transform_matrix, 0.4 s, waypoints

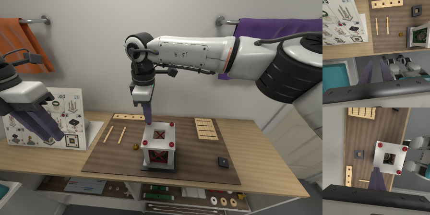R 464 81 1049, 0 0 -100, -100 -1 0, 0. L 333 344 1096, 0 0 -100, 6 -100 0, 28. Base. Head 4 40. Camera 154 6 1376, 76 6 -64, 8 -100 0
right matrix: 0.007 -1.000 0.001 0.464 -1.000 -0.007 -0.001 0.081 0.001 -0.001 -1.000 1.049; gripper: 0.000
left matrix: 0.998 0.055 -0.001 0.333 0.055 -0.998 -0.003 0.344 -0.001 0.003 -1.000 1.096; gripper: 0.028
base: 0.000 0.000 0.000
head: 0.077 0.700

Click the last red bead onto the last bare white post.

right matrix: 0.007 -1.000 0.000 0.464 -1.000 -0.007 0.000 0.080 0.000 0.000 -1.000 1.038
left matrix: 0.998 0.055 -0.001 0.333 0.055 -0.998 -0.003 0.344 -0.002 0.003 -1.000 1.096
head: 0.078 0.700
